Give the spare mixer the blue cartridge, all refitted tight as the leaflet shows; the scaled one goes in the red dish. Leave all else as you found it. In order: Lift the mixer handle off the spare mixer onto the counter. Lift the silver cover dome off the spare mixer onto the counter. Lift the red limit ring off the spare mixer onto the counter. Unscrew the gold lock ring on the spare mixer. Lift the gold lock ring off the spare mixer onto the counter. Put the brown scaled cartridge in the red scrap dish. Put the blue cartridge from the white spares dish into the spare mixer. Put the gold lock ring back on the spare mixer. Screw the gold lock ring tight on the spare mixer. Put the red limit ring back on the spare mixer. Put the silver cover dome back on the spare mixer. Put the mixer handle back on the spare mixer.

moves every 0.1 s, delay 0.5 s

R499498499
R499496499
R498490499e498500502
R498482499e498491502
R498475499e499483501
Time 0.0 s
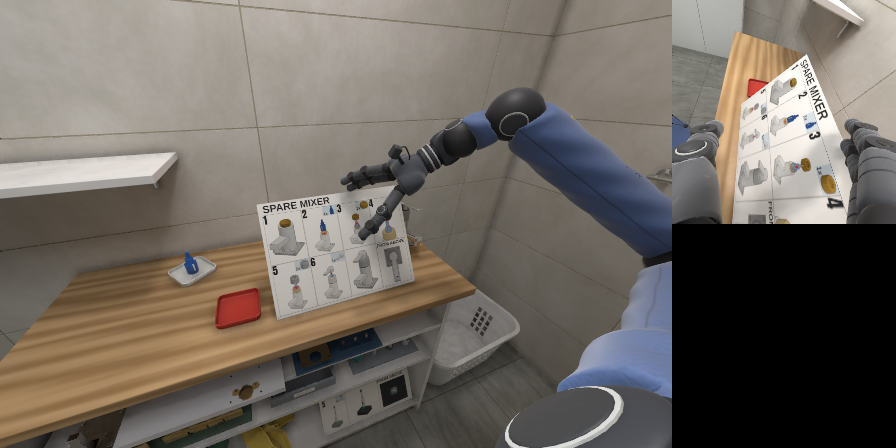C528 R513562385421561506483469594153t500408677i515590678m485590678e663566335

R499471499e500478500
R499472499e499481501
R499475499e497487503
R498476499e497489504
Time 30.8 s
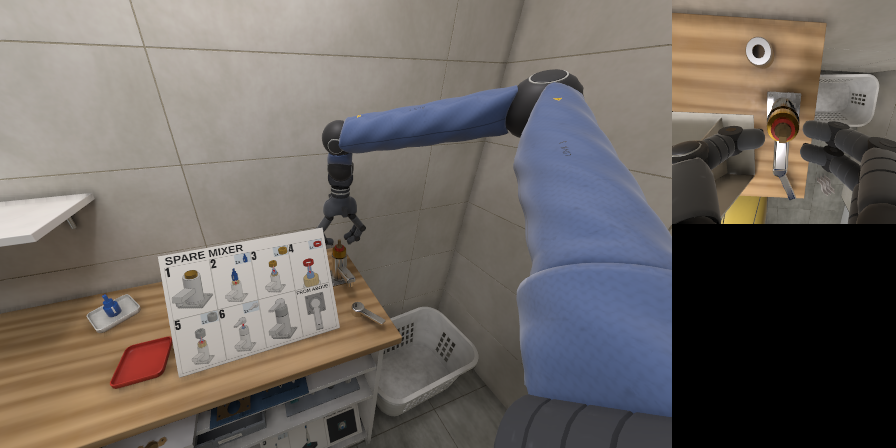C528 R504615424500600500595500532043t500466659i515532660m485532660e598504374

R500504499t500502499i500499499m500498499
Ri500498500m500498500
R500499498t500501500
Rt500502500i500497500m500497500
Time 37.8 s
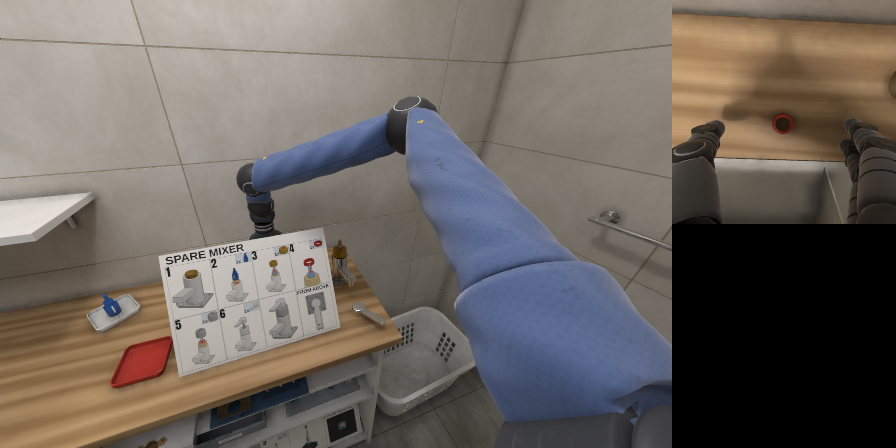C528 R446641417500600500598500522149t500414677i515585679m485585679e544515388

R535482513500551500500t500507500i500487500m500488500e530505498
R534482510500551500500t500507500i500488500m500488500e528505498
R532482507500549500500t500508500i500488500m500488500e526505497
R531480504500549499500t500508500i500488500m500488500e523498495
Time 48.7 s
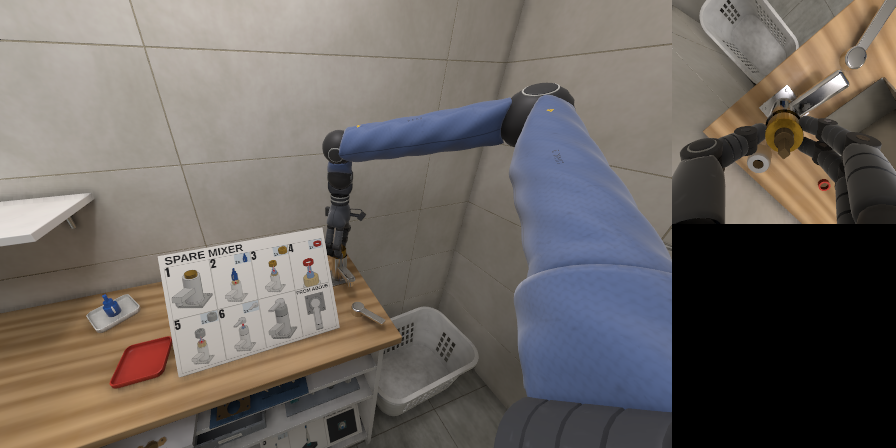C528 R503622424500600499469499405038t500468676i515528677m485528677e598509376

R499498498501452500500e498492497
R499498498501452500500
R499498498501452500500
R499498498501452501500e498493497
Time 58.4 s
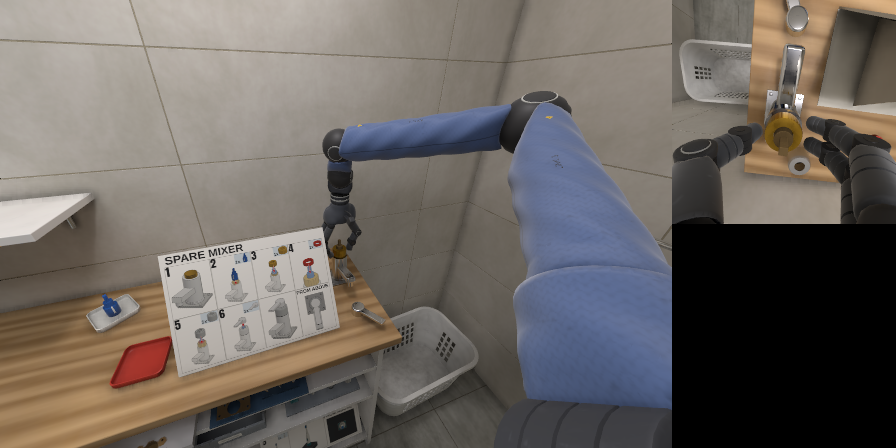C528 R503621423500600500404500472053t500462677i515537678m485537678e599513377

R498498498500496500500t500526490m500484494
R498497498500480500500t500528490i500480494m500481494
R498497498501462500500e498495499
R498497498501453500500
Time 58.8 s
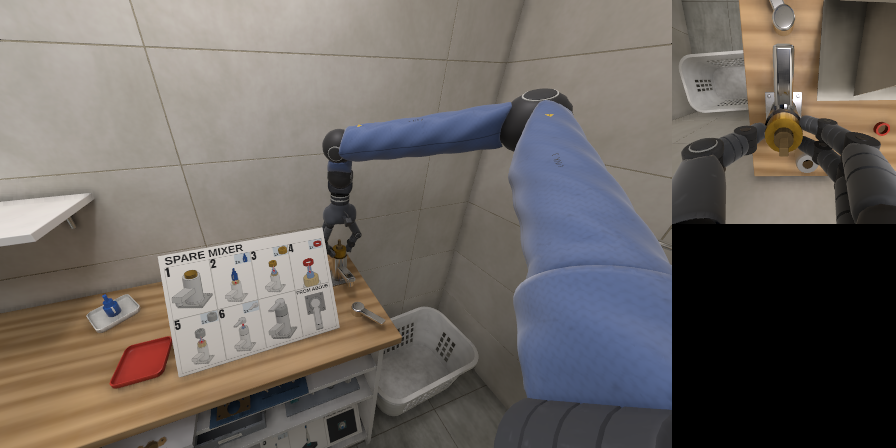C528 R503621423500600500404500473041t500466677i515529678m485529678e599512377

R498497498501452500500e497493498
R498497498500452500500
R498497498500451500500e495493499
R499497498501451500500
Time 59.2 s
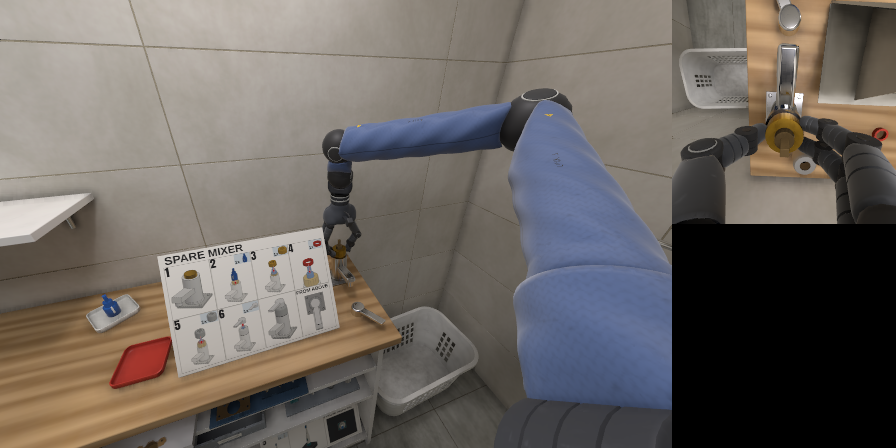C528 R503622423500600499408500462038t500468676i515529677m485528677e598512377

R499497498501452500500
R499497498501452500500e496492498
R498497498501452500500
R498497498501451500500
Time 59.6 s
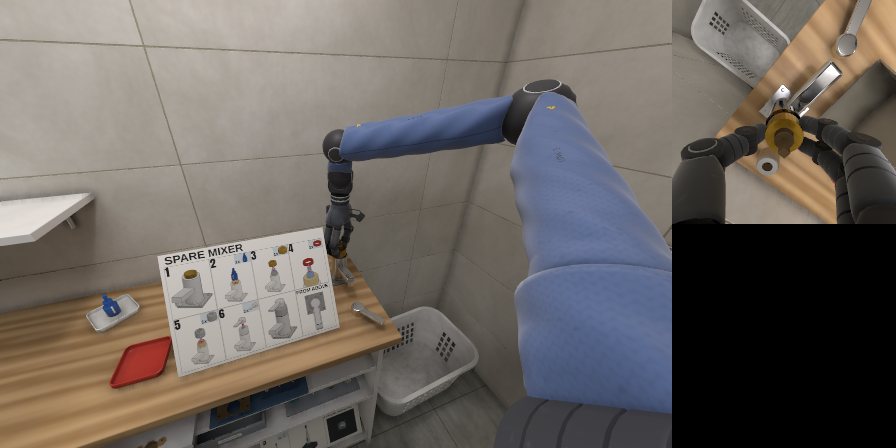C528 R503621423499600499462499407038t500468676i515528677m485528677e597507376

R499497498501451500500e496492498
R499497498501452500500
R499497498501452500500
R499497498501451500500e496492497
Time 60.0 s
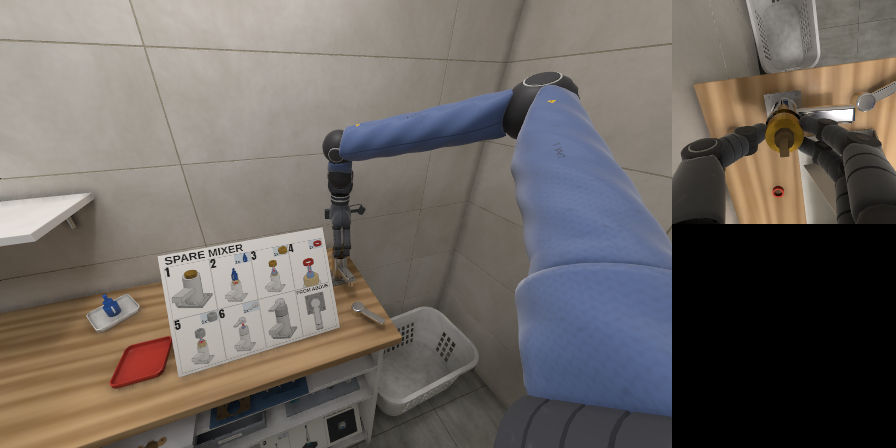C528 R503621423500600499532500405038t500468676i515528677m485528677e596503374

R499497498501450500500
R499497498501450500500e495490497
R500497498500451500500
R500497499500450500500e496490496
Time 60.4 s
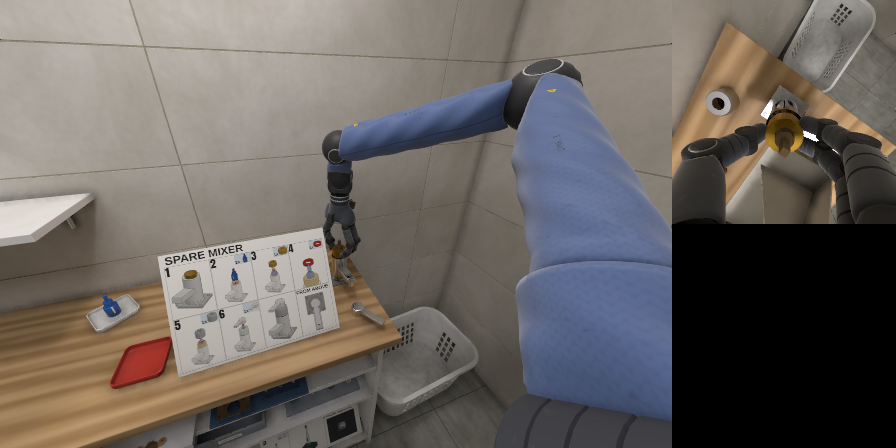C528 R503622423500600499587500451038t500468676i515529677m485528677e594500373

R500497499501450501500
R500497499501451501500
R499497499500460500500t500516495i500489497m500489497
R499497499500477500500t500501500i500499500m500499500
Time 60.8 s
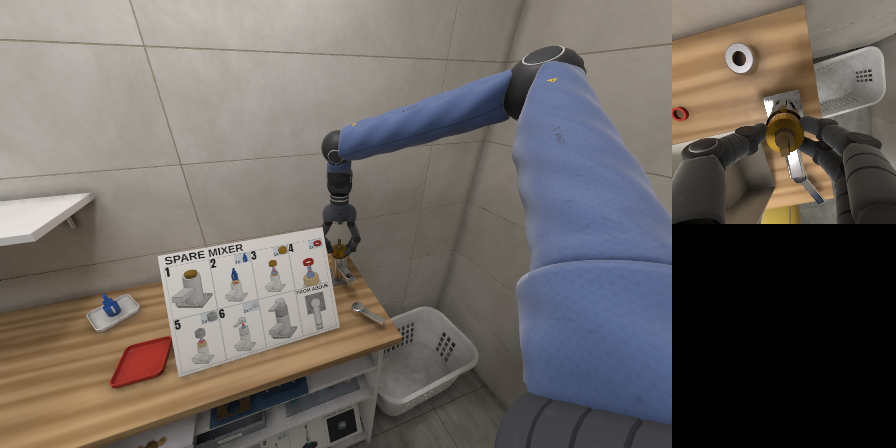C528 R503621423500600500599500514038t500469676i515529678m485528677e592495372

R499497499500491500500t500499500i500501500m500501500e502507503
R499498499500496500500t500498500i500502500m500502500e505512505
R500498499500507500500t500497500i500503500m500503500e508518508
R499498499500528500500t500494500i500507500m500507500
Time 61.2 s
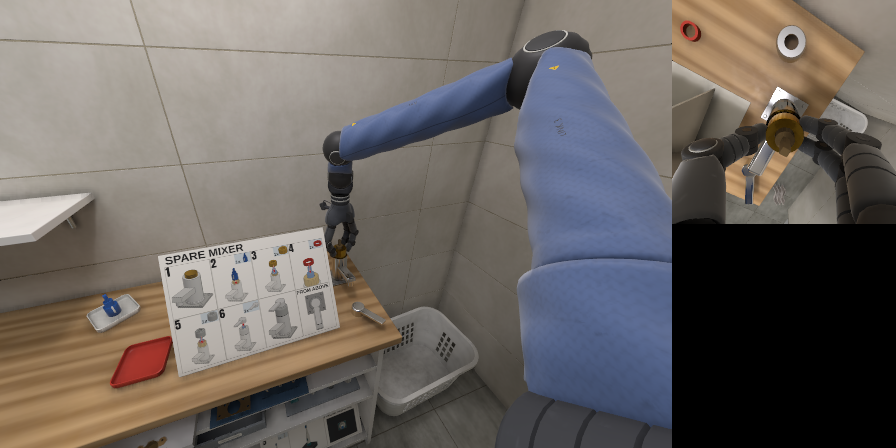C528 R503621423499600500563500578038t500469676i515529678m485528677e590491370

R500499498500543500500t500494500i500507500m500508500
R500499498500548500500t500496500m500506500
R500499498499548501500
R499499499499548501500e504512504
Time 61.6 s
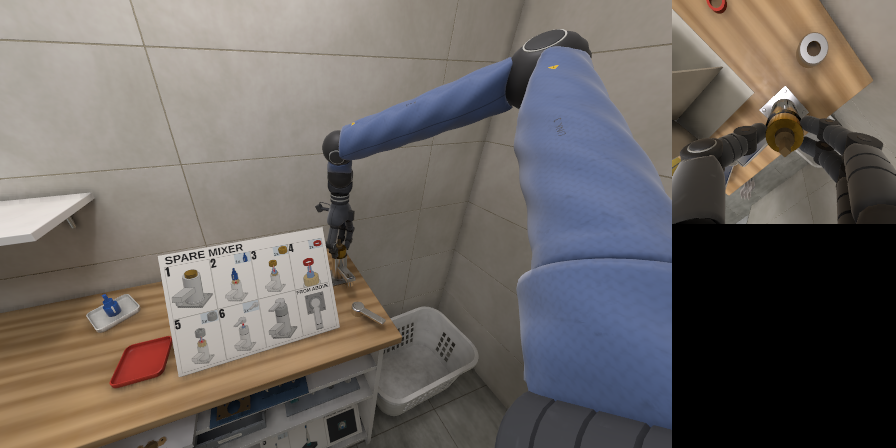C528 R503621424500600500545500589043t500466677i515531678m485531678e592493371

R500499499500548500500
R500498498500548500500
R499498498500548500500e503511504
R500499499499548500500
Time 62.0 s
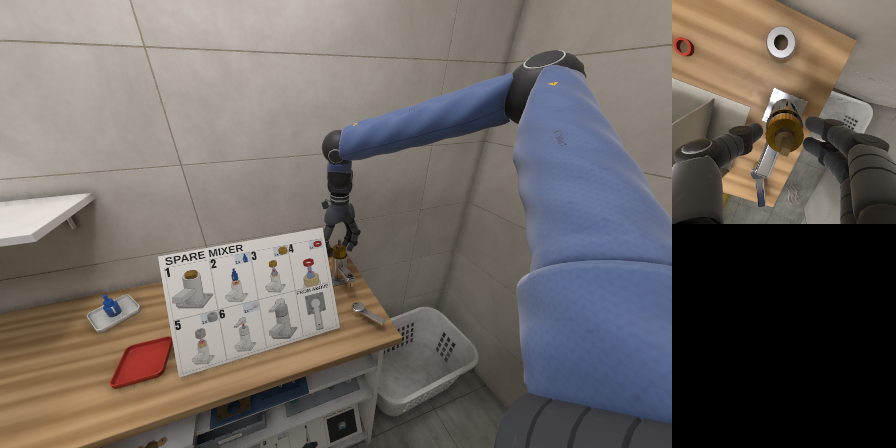C528 R503621423500600500584500554055t500460677i515537678m485538678e594498373

R499499499499548500500e501510504
R500499499500548500500
R499497499500548500500
R500498498500548500500e502509503
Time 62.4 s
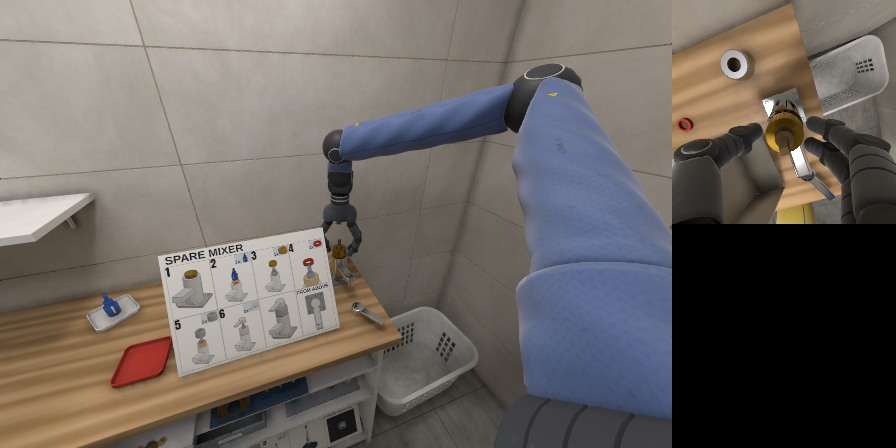C528 R503621423499600500597501475056t500460677i515538678m485539678e597504375

R500499499500548500500
R499498499500548500500e502509503
R499498498499548501500
R499499498499548501500e502509503
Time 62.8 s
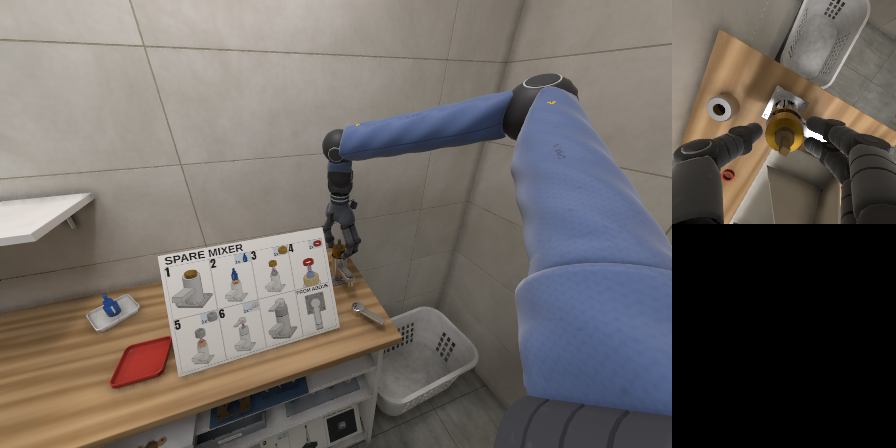C528 R503621424500600500563500422056t500460677i515538678m485539678e597506375

R500499499500548500500
R500498499500548500500
R499498498499549500500e501508502
R500499499499549500500
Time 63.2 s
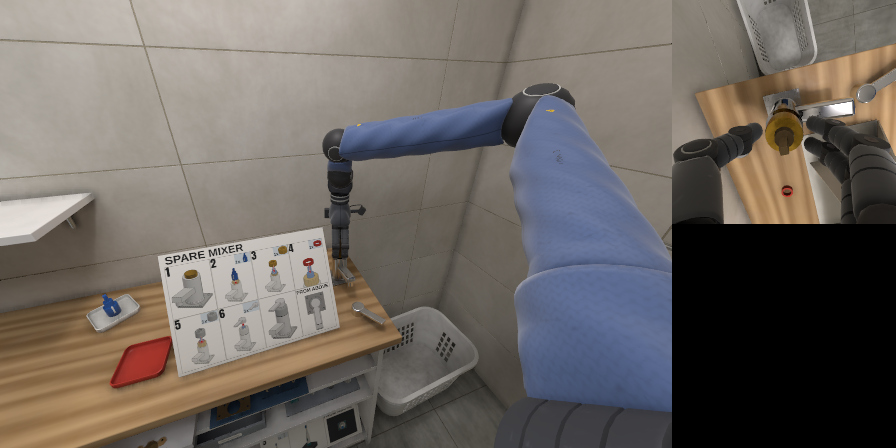C528 R503621424500600500495500400056t500460677i515538678m485539678e598510376

R499498499500538500500t500508500i500493500m500493500e499504502
Rt500512500i500488500m500488500
Rt500512500i500488500e499495499
Rt500501499i500499500m500498500
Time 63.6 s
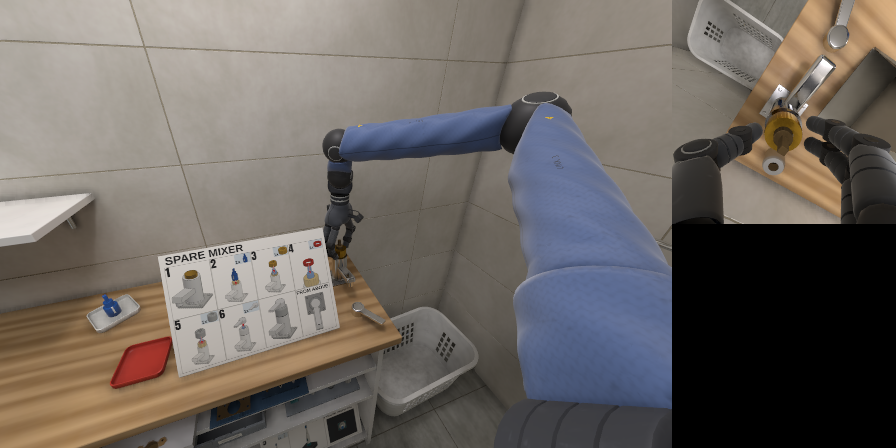C528 R503621423499600500424499435056t500460677i515538678m485539678e599514378

Rt500507497i500498498m500499499
Rt500518494i500491496m500492497
Rt500528490i500483494m500484494
R499498498500490500500i500483495m500484495
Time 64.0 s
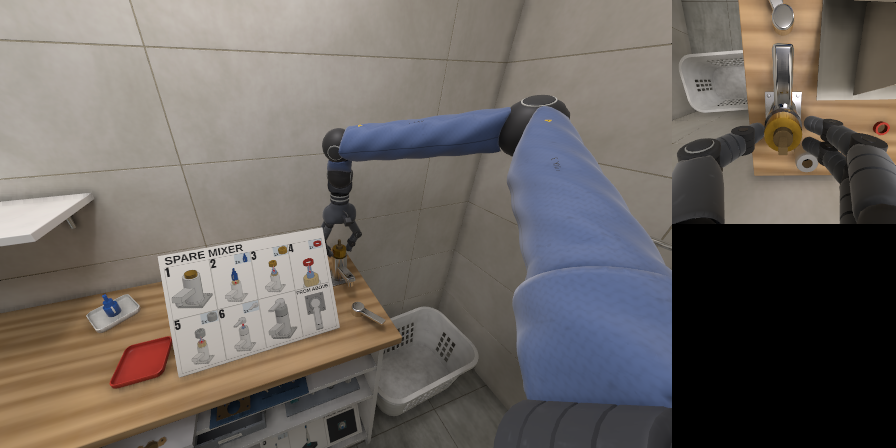C528 R503621424500600500404500474043t500466677i515531678m485531678e599514377

R499497498500472500500t500528490i500481495m500482495
R498497498501457500500e498495499
R498497498501452500500
R498497498501451500500e497495499
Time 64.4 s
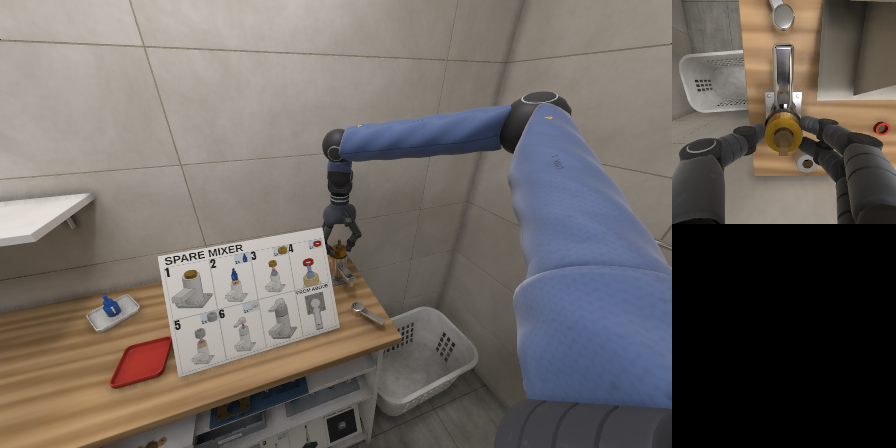C528 R503621423500600500404500473040t500467676i515529677m485529677e599513377

R499497498501451500500m500483495
R499497498501451500500e496492498
R499497498501451499500
R498497498501451499500
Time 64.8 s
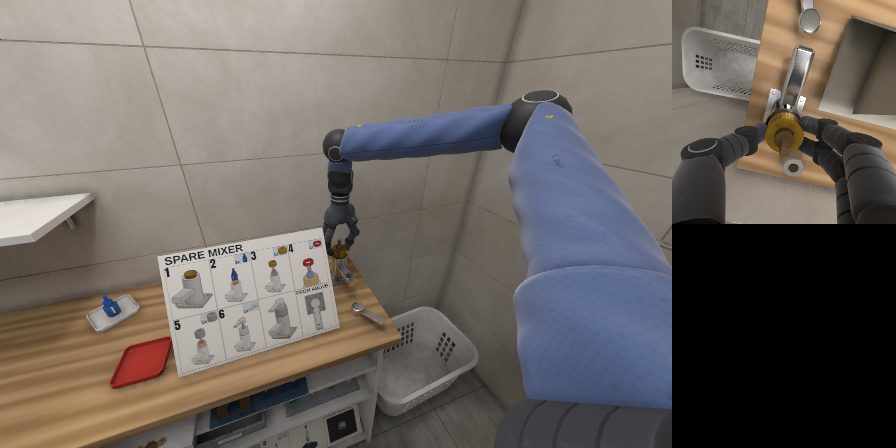C528 R503621423500600500419499441038t500468676i515528677m485528677e599512377

R499497498501452500500e497495499
R499497498501451500500
R499497498501451500500e497492498
R499497498501452500500
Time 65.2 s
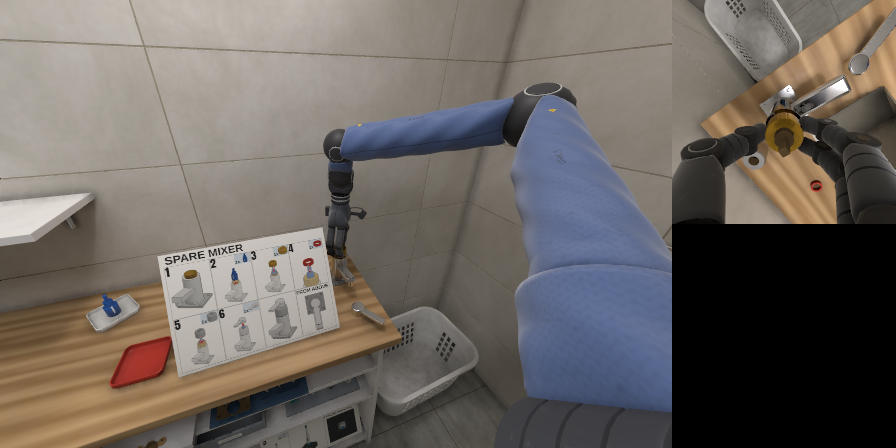C528 R503621423499600499478499402038t500468676i515528677m485528677e598508376

R499497498501452500500e497492497
R499497498501452500500
R499497498501452500500e498492497
R499497498501452501500
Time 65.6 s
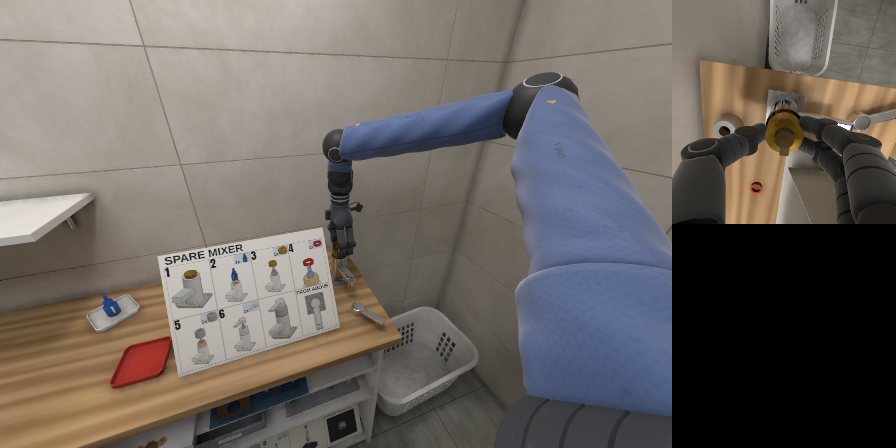C528 R503621423500600499556499417038t500468676i515528677m485528677e596504375

R500498498501453501500e498492497
R500498499501456500500
R500497499500472500500e499500500
R500496499e503508503
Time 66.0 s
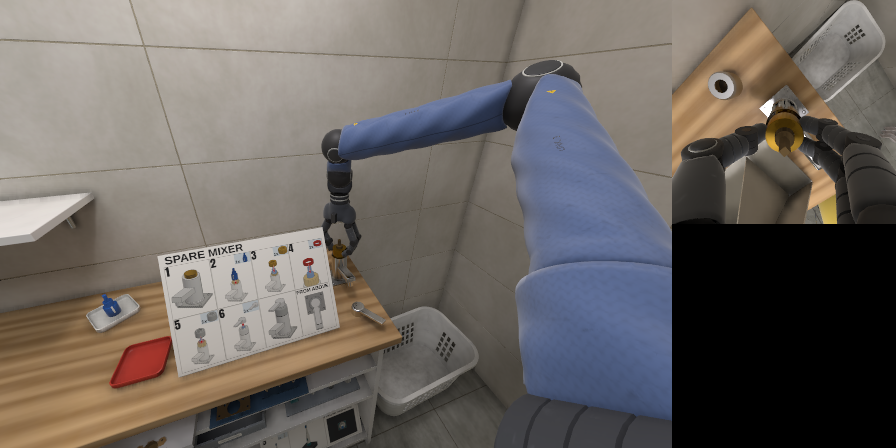C528 R503621423500600499594499467038t500468676i515529677m485528677e594500374

R500495499500499500500e505511504
R500495499e504510504
R499496498e502507503
hold
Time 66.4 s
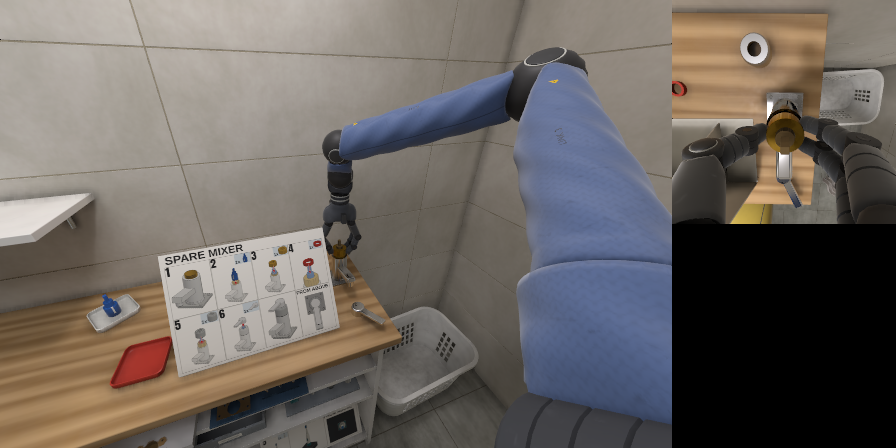C528 R503621423500600500591500540038t500469676i515529678m485529678e593496372

hold
R500499499
hold
hold
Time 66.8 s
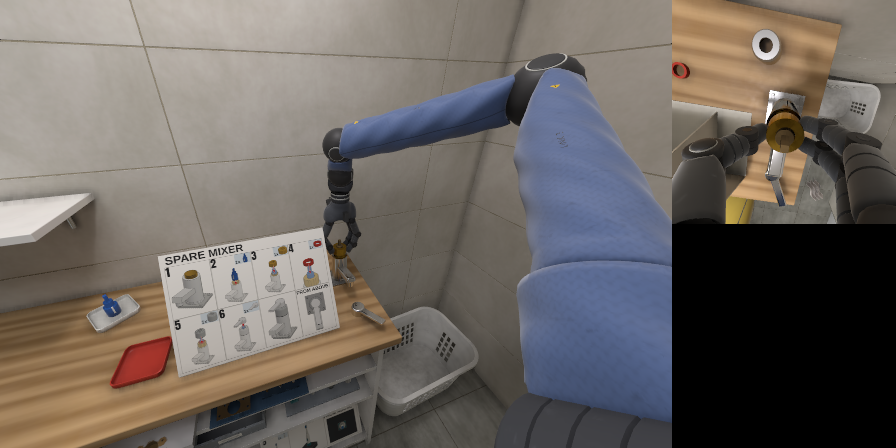C528 R503620424499600499590501543038t500469676i515529678m485529678e595499373

R500493498i500480493m500481494
R500488498
R499481498
R499476499
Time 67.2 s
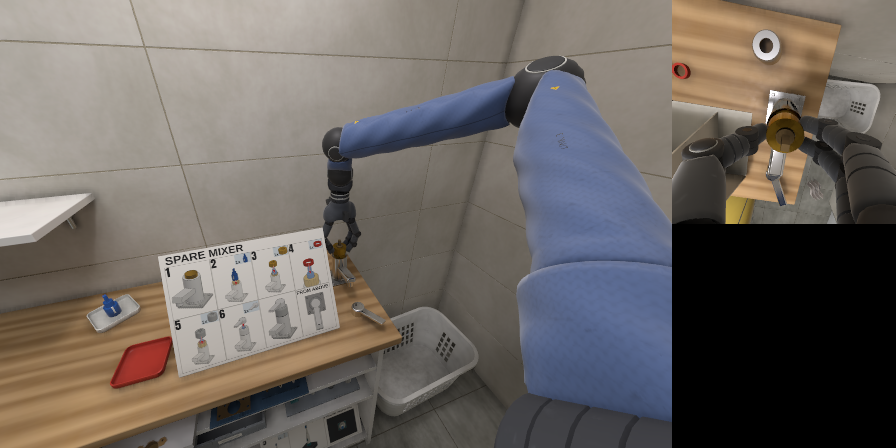C528 R503620424500600499590501543038t500469676i515529678m485529678e595499373

R500471499
R498469499
R486470499e487486497
R473478498500501500500e475486501
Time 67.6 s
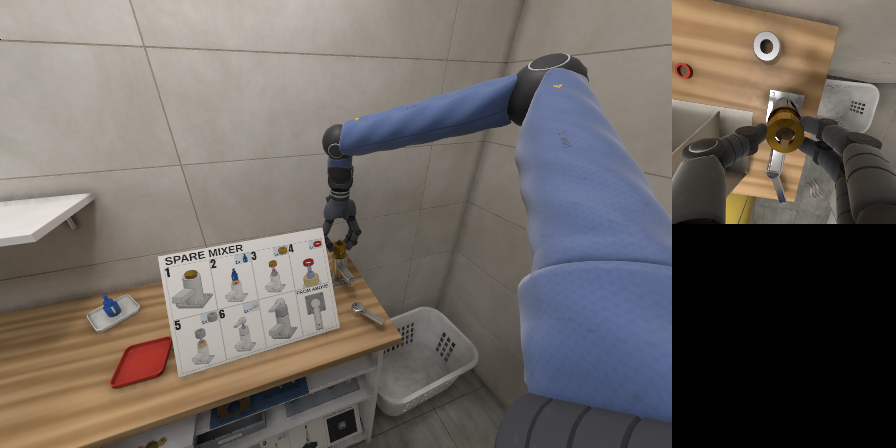C528 R503616423499600499590501543038t500469676i515529678m485529678e595498372

R462498497500502499500
R457519498500502499500
R458533498500503500500
R461537498500503501500
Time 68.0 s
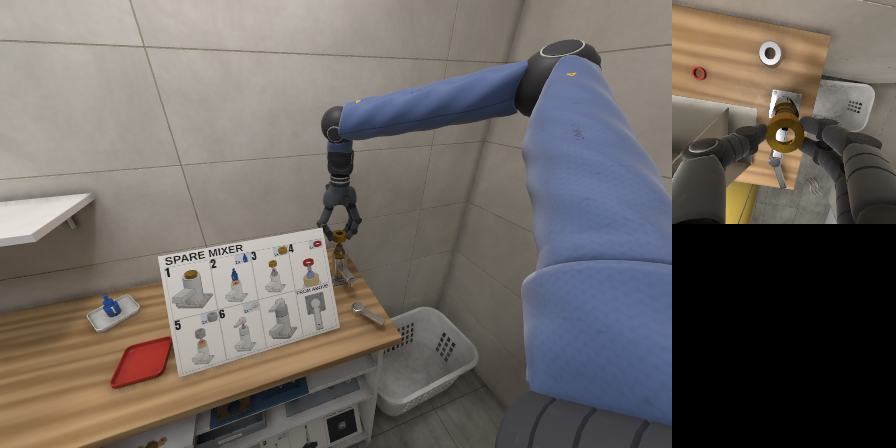C528 R502605424499600500590501543038t500469676i515529678m485529678e596494370

R465539498501503501500
R467541497501503501500e469523517
R470544497501503501500e471525516
R475546498501503501500
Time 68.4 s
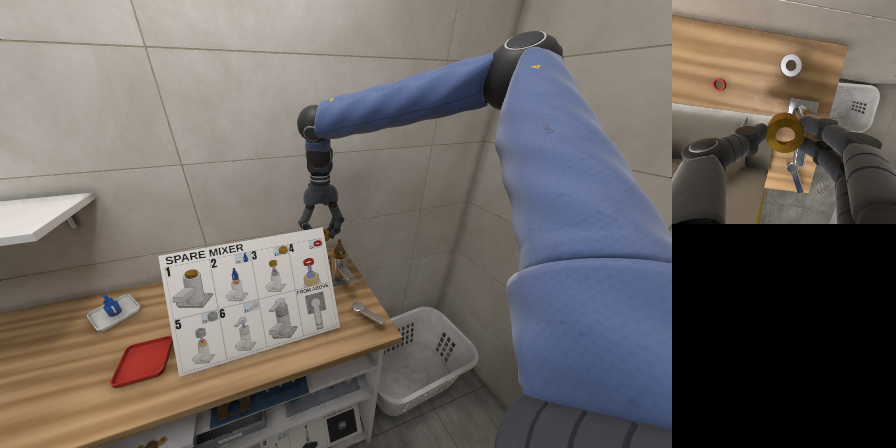C528 R484609423500600499592500540038t500469676i515529678m485529677e578493375

R482543498e487539517
R490537499500502501500e496539515
R497527499
R499517499
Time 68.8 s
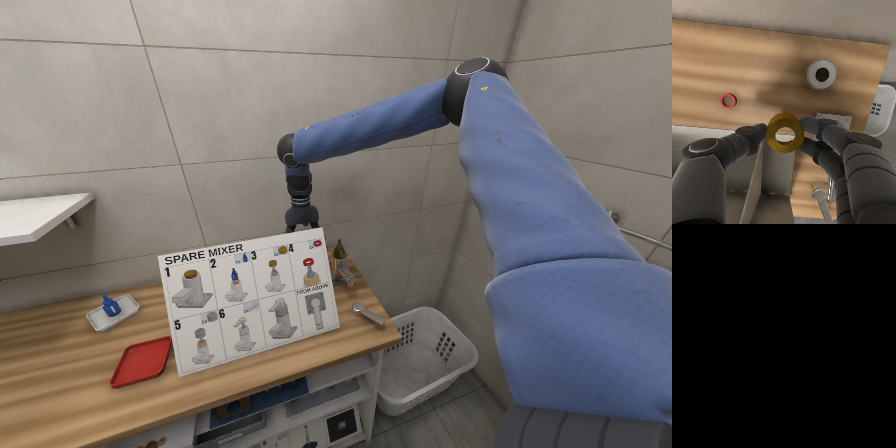C528 R470628423500600499593500536038t500469676i515529678m485529678e564502382

R499509498
R500505498
R500503499
R500502499
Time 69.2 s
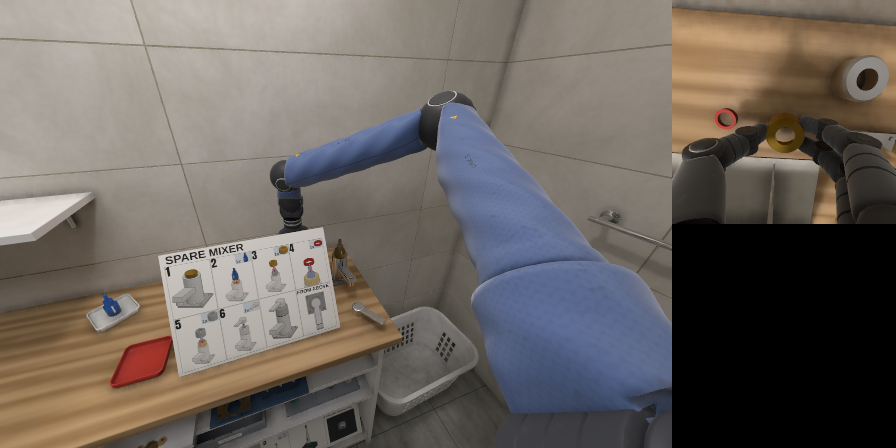C528 R465644422500600499594500533038t500469676i515529678m485529678e559513387

hold
hold
Rt500520493i500484495m500485495
Rt500507499i500495499m500495499
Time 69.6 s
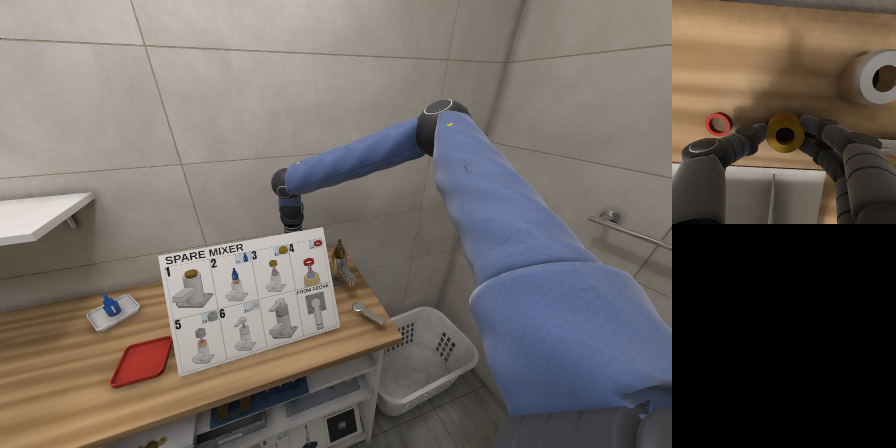C528 R465648422500600499594500533038t500469676i515529678m485529678e559517388

R500497499t500499500i500501500m500501500
R500496499t500498500i500502500m500502500
R499493499t500497500i500503500m500503500
R499489498t500497500i500504500m500504500
R500484498t500492500i500508500m500508500
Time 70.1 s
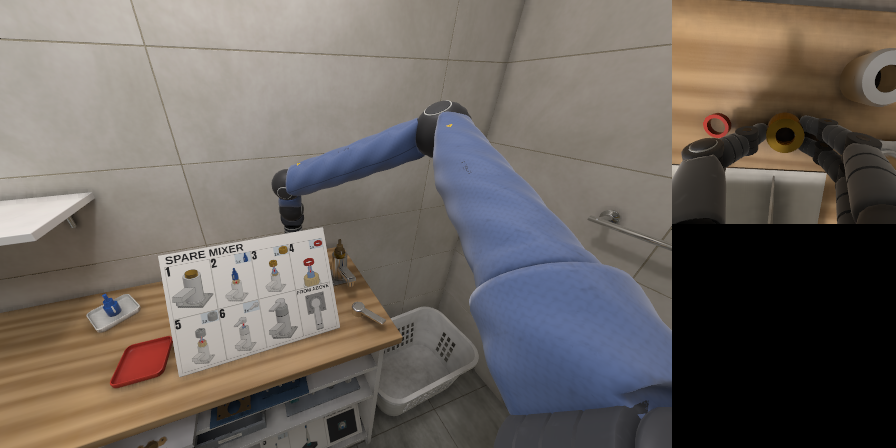C528 R465649422500600499594500533038t500469676i515529678m485529677e559517388

R502479499t500504500i500496500m500496500
R508469499t500505499i500496500m500496500
R515460499501500499500t500515497i500488498m500489498
R522455499t500504500i500496500m500496500
